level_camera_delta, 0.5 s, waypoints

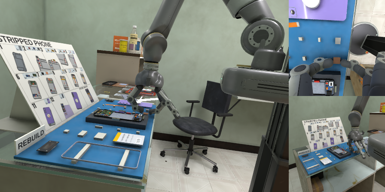R 29 220 709, 0 100 -1, 99 0 -11, 19, tips 0 -22 158, 30 122 160, 0 20 160, -30 125 157. Base. Camera 240, 2 21 98, 100 -10 0

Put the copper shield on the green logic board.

R500500500501500500489t500506500i500503497m500495500r500500500 B500500500
